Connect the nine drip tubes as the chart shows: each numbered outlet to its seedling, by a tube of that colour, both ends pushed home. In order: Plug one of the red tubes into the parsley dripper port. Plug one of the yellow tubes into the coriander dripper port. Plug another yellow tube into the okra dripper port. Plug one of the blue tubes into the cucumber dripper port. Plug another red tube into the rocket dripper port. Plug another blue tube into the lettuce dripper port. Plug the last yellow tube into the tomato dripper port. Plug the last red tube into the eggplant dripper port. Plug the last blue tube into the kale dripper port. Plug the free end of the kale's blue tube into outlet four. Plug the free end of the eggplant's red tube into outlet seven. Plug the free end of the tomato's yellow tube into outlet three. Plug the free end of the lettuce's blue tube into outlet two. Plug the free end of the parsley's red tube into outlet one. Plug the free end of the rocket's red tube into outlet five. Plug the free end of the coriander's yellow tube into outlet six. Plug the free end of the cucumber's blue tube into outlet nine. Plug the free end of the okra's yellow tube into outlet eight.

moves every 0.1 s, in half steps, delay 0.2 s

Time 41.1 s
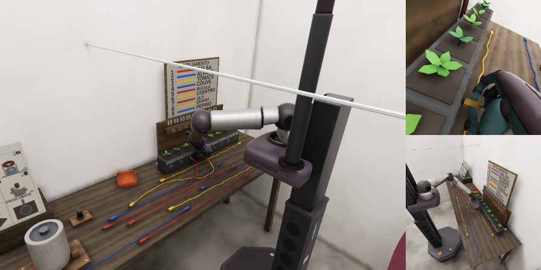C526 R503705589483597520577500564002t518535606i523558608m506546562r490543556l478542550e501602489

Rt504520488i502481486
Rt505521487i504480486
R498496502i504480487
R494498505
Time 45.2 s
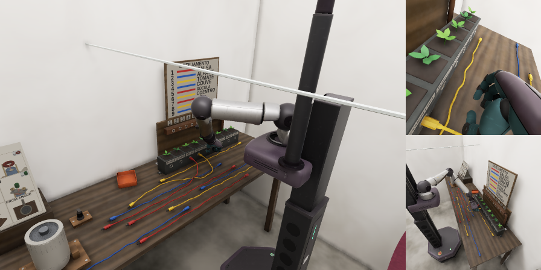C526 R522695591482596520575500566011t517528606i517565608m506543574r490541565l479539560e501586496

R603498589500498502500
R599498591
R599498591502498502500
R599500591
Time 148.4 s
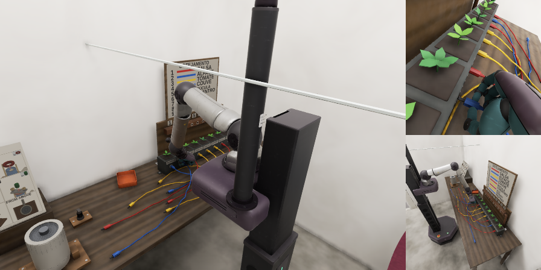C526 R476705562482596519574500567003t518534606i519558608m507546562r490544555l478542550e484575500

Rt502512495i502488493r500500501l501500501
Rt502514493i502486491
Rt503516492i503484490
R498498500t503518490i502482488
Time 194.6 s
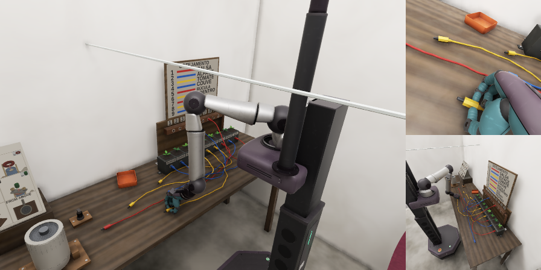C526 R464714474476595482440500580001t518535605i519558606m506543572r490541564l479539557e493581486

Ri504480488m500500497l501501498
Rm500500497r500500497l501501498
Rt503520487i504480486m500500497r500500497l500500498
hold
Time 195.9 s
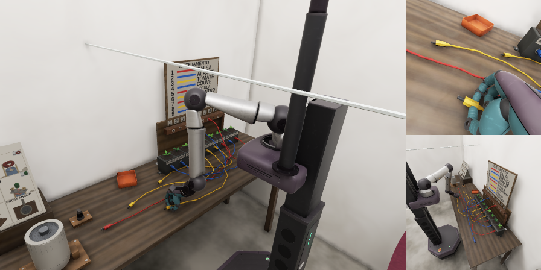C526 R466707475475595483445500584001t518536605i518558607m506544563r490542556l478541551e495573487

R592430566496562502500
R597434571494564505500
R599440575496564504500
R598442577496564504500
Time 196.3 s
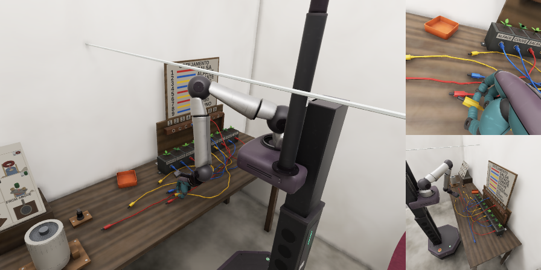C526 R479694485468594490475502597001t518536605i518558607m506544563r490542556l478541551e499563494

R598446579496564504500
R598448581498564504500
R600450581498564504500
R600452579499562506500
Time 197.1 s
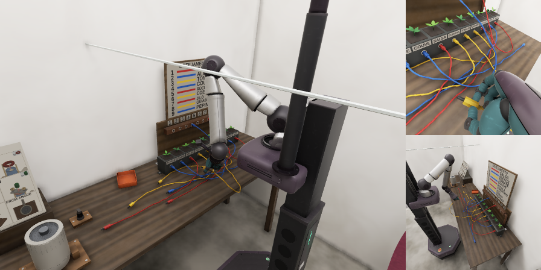C526 R512676513463592513548507587001t518536605i518558607m506544563r490542556l478541551e515546512

R523454618500534502500
R495456623500524502500
R469460623502514502500
R453464619
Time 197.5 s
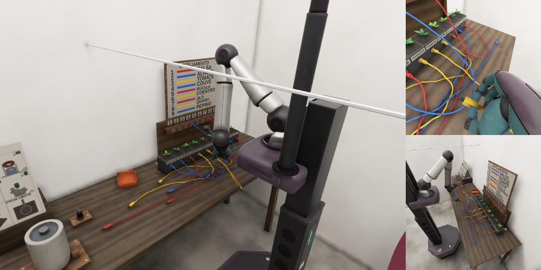C526 R520668532466591523569508572001t518536605i518558607m506544563r490542556l478541551e530535518

R443468618e538488521
R438470616500502500500
R436470616
R436470616500500500500
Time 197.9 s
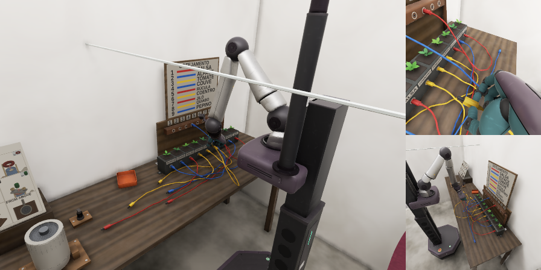C526 R512663553467591525572508569001t518536605i518558607m506544563r490542556l478541551e537531521

R436470616
R436472616
R436476614
R436486610
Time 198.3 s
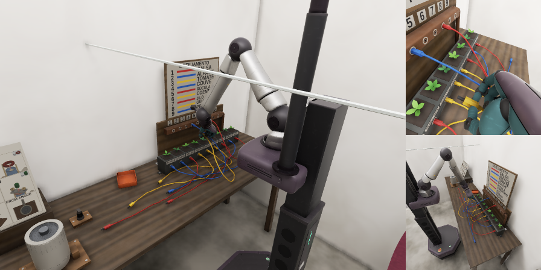C526 R500658573467591525572508568001t518536605i518558607m506544563r490542556l478541551e540534526

R442510594
R451532573
R466540545
R478534526
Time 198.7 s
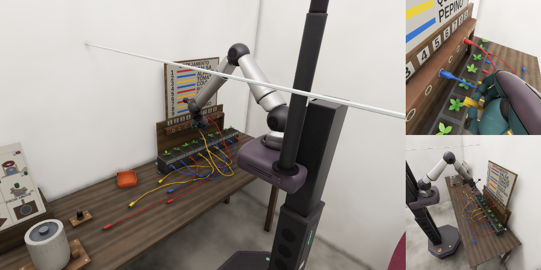C526 R490657592467591524572508569001t518536605i518558607m506544563r490542556l478541551e538543533

R491520511
hold
hold
hold
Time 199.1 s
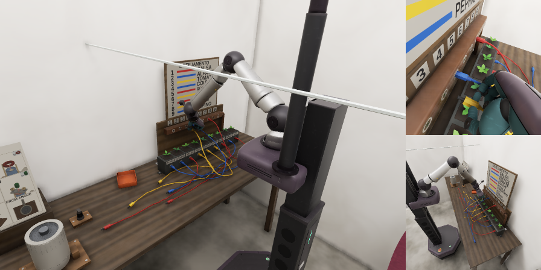C526 R486663597467591525572508569001t518536605i518558607m506544563r490542556l478541551e535548535

hold
hold
hold
hold
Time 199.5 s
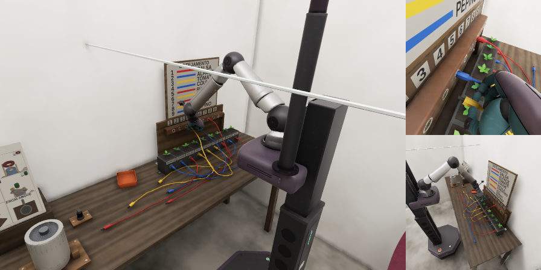C526 R486663597467591525572507569001t518536605i518558607m506544563r490542556l478541551e535548535

R498498502496500496500
R493496507491498491500
R487496511487498485500
R485496515484496483500
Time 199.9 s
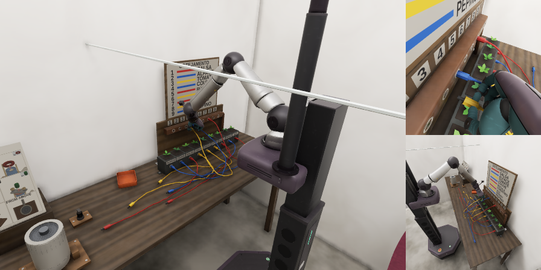C526 R485663597469592523572507569001t518536605i518558607m506544563r490542556l478541551e535549536

R483496516487498487500
R485496515491498491500
R487498513
R489498511
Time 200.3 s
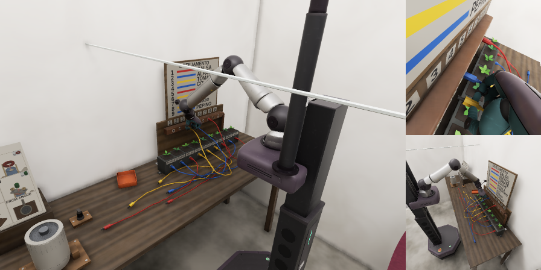C526 R482662599476596515572507569001t518536605i518558607m506544563r490542556l478541551e535553539

hold
hold
hold
hold
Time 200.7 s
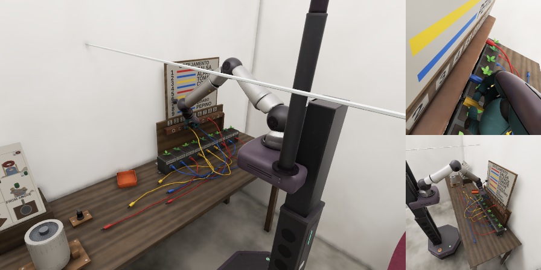C526 R481662601477596514572507569001t518536605i518558607m506544563r490542556l478541551e534555539

R495496507
R489496511
R485496513
R485496511
R485496511
R483496512
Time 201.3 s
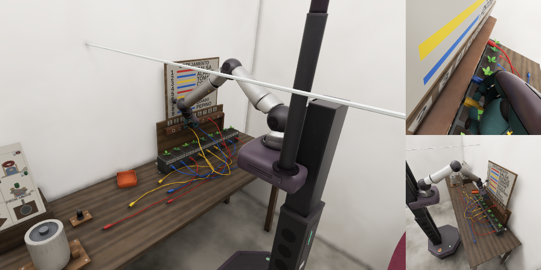C526 R480662602478596514572507569001t517536605i518559607m506544563r490542556l478541551e534557540

R483496510
R487496507
R487496507
R487496509
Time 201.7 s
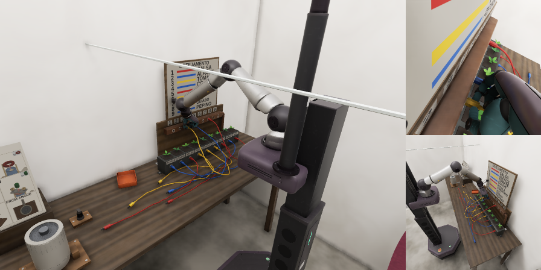C526 R479662603478596514572506569001t516536605i518559607m506544563r490542556l478541551e533558540

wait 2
R494498505
R500498500
R502498498
R504498496t503515492i504484490r500501500
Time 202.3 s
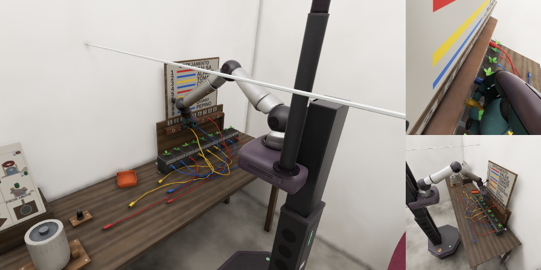C526 R479662603477596515572507569001t516536605i518559607m506544563r490542556l478541551e533557540

Rt500505497i501494497
Rt499499500i500501500r500499500
Rt499497501i500503500r500499500
Rt499497500
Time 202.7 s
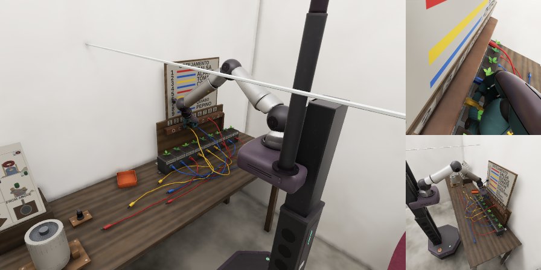C526 R479662602477596515572507569002t517535605i518559608m506544563r490543556l478541551e534556540

Ri500501500
hold
R502498500
R502494500t500498500i499503500m500500502r500500501l500499501
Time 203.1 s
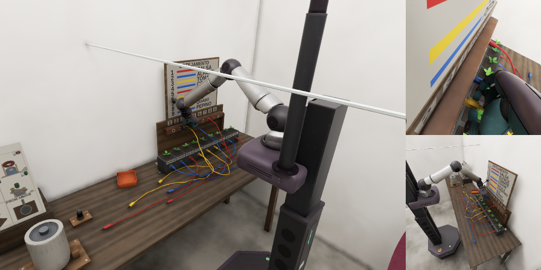C526 R479662602477596514572507569006t516532605i518562608m506544563r490542556l478541551e534556540

R504484498t501497501i499504500m500499506r500499502l500499504
R507474493m500498507r500499506l500499503
R517466484500506500500i500501500m500499507r500499504l501498504
R528462473500512500500m500500506r500500503l501498503
R551460463500520500500m500501504r500500502l501499503
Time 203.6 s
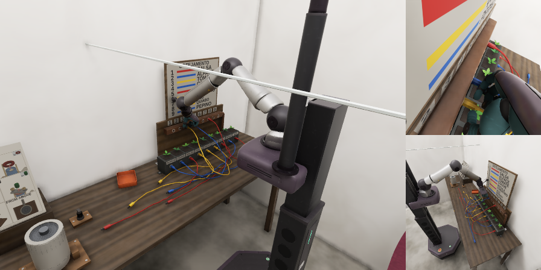C526 R480659601477596515572507569010t517529606i517566608m506543570r490540561l478540555e535553539

R576462457500528500500r500500502
R603474462502534500500r500500502l500500502
R622490471502538500500m500500501r500500502
R631502480502538498500r500500502
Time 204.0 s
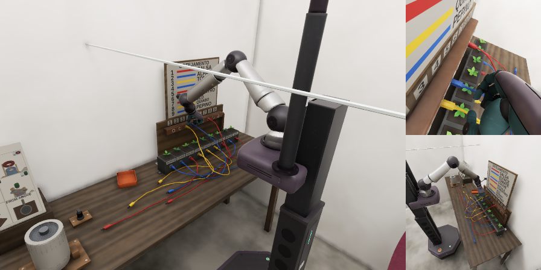C526 R491653595479596518582507557011t517529606i518565608m506543574r490540563l479539558e540544536

R633506484500538498500r500500502l500500501
R635508483500538498500e536472497
R635508483500538498500
R635508483500538498500
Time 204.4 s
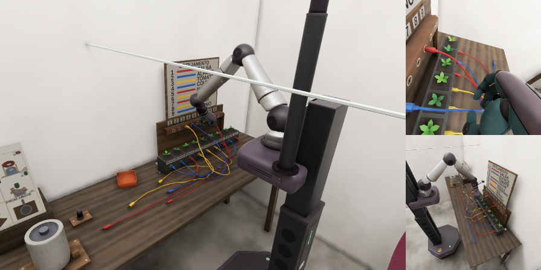C526 R514654592485596523592506538010t517529606i518565608m506543574r490540566l479539559e547538535

R633508482500540498500
R633508484502540498500
R633508484502538498500
R633510486502538498500
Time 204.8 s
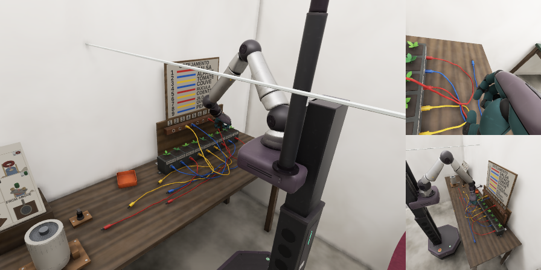C526 R537655589491596527599505515010t517529606i518565608m506543574r490540566l479539560e554534535

R631512488500538498500
R630522494500542498500
R627534500500542498500
R620552513500544498500
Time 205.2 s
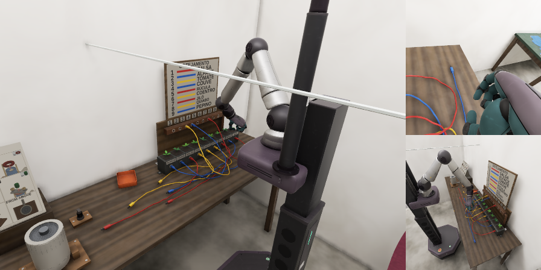C526 R560657587499596528600504492010t517529606i518565608m506543574r490540566l479539560e561533536

R609566526500544498500
R596580537500542498500
R583590547500540498500
R571596552500540498500
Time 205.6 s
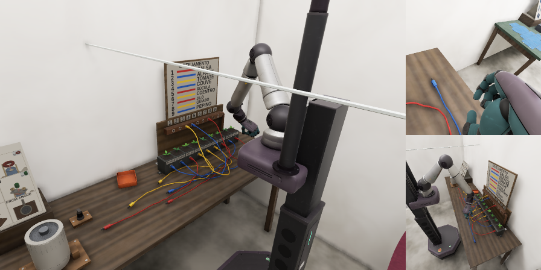C526 R579668591507596527594503467011t517529606i518565608m506543574r490540566l479539560e567542545

R565600556502540498500
R561602557502538498500
R559600557500536498500
R555592551500534498500
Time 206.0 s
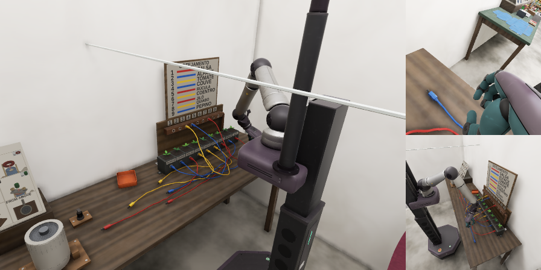C526 R592685600515596525584501445011t517529606i518565608m506543574r490540566l479539560e572562556

R548580544500530498500
R535560533502522498500
R524540522502514500500
R513522513502508500500
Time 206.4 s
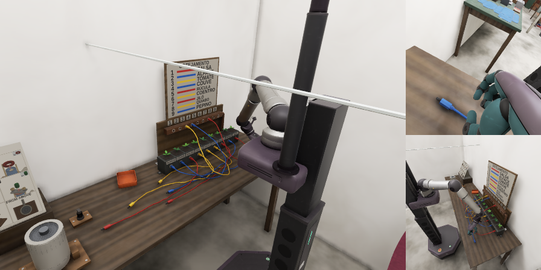C526 R601700608520596521572500430011t517529606i518565608m506543574r490540566l479539560e578583561

R507512505
R502504502500502500500
hold
hold
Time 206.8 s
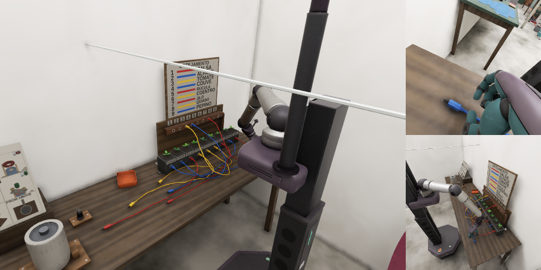C526 R602703610521596521569500428010t517529606i518565608m506543574r490540566l479539560e579588561

hold
hold
hold
R500498496
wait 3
R506506503502502500500
R513516509502504500500
R519528514502508500500
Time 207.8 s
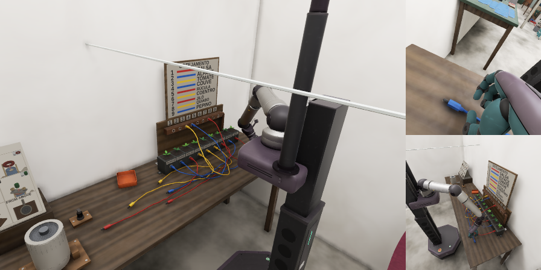C526 R602704610521596520569500428010t517529606i518565608m506543574r490540566l479539560e579588561

R524534518502508500500
R519536514500508500500
R515532509
R507528505
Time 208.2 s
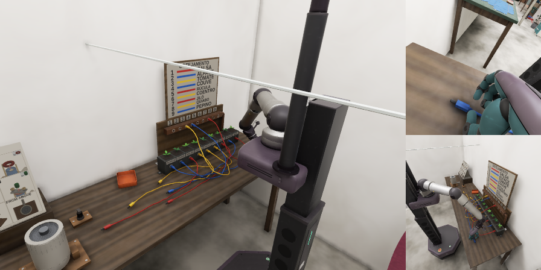C526 R606709613522595520566501424010t517529606i518565608m506543574r490540566l479539560e581598561

R502522502
R500514500
hold
hold
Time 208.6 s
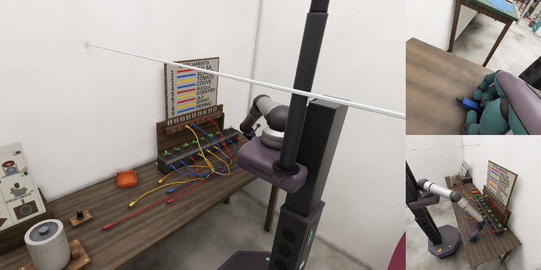C526 R607714614522596519565500424010t517529606i518565608m506543574r490540566l479539560e581604561

Rt501505500i501495500
hold
Ri500495500
Ri500495500
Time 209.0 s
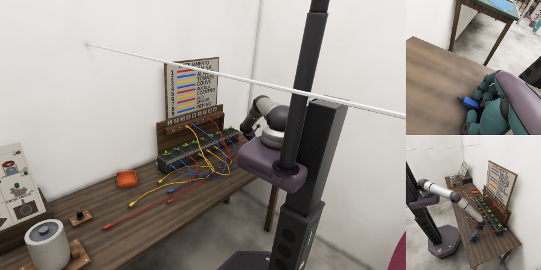C526 R607714614522596520565500424006t518532606i518562608m506543574r490540566l479539560e581604561

Rt500500499i500496498
Rt501509494i502489493m500500497r500500498l501501498
Rt502518489i504483488r500500497
Rt503520488i504482488m500500497l501500497
Rt502521488i504480488m500500497r500500497l501500497
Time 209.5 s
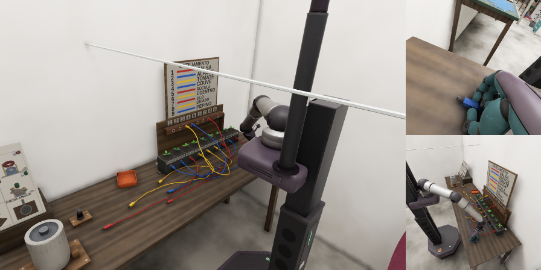C526 R607714614522595520565500424002t518534605i518558606m506543573r490540565l479539559e581604561

Rm500500497r500500497
Rm500500497l500500498
Ri504480486m500500497r500500497l500500498
hold
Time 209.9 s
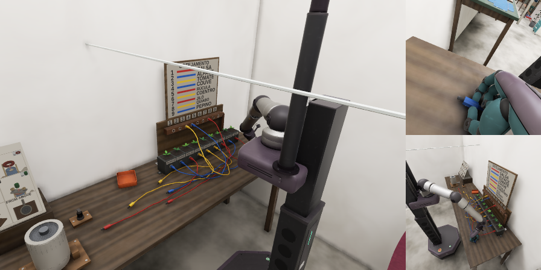C526 R607714614522596520565500424001t518535605i519558607m506543569r491540561l480539555e581604561

Rm500500497r499500497l500501498
hold
Rt503520487m500500497r500501498l500501498
hold
R500490496e490488501
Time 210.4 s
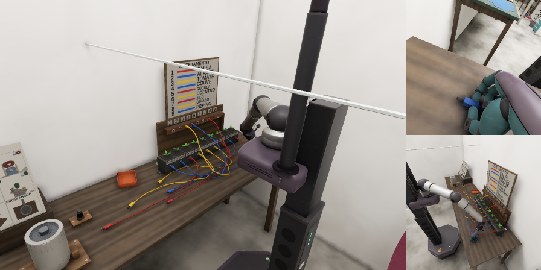C526 R607714614522596520565500424000t518535605i519558607m506543565r490540558l479540552e581604561

R497474494m500501499r499501499l500501499e490468503
R491452489502494498500e492432505
R482434476502484498500
R464430453502474500500m500501500r500502499l500501500
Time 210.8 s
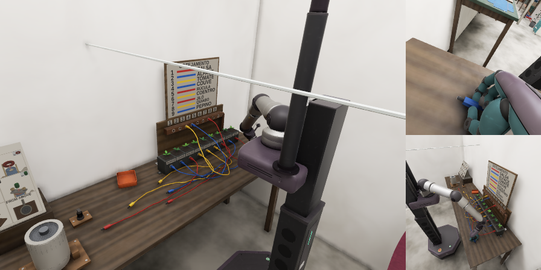C526 R607711614523595520565500424001t518535605i519558607m506544563r490541556l478541551e580599561

R445432429502466500500e455362488
R429446410504462500500
R420458399504462500500
R418468393502462500500
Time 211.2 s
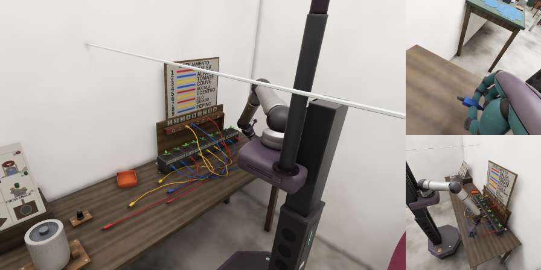C526 R598699604519595526578502438002t518535605i519558607m506545563r490543556l478542551e573577560

R418470393502462500500
R418472393502460500500
R418472393502460500500
R418472395502462500500e400452445
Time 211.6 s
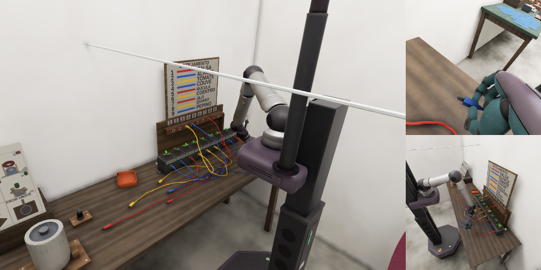C526 R583694587512594532591502458002t518535605i519558607m506545563r490543556l478542551e560563554

R418472395502462500500e400458439
R418472397502462500500
R418472395502462502500
R418472397502462502500
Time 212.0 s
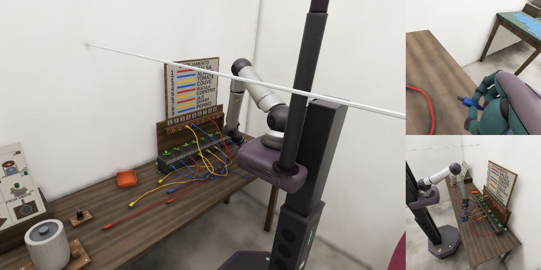C526 R568689569504594535598503480002t518535605i519558607m506545563r490543556l478542551e542555544

R418474397502460502500
R418474399502460502500
R418474397502460502500
R418472399502462502500
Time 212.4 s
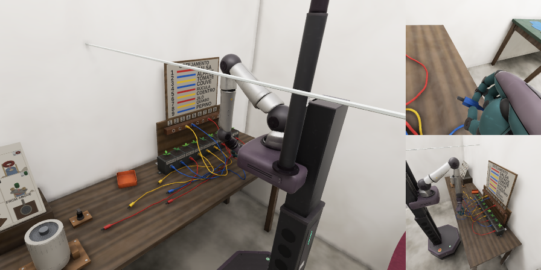C526 R553685552495593536600504504002t518535605i519558607m506545563r490543556l478542551e528549531

R420474399502462502500
R420474399502462502500
R420474399502460502500
R418472399502460504500
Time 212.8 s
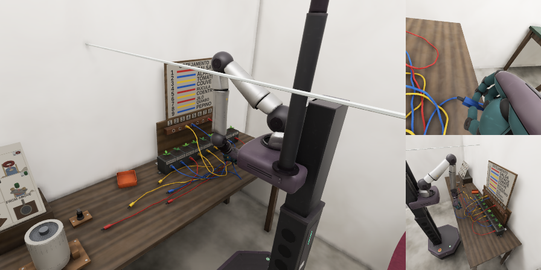C526 R538680534486592535596504527002t518535605i519558607m506545563r490543556l478542551e519546517

R419472401502460504500
R413470410500460504500
R406466422500458504500
R400460459500460504500
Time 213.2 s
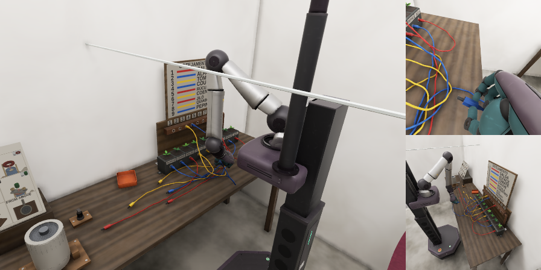C526 R523675517476592532587505549002t518535605i519558607m506545563r490543556l478542551e513543504

R400458505500466502500
R408458553500476502500
R426462589500486502500
R444466612500492502500
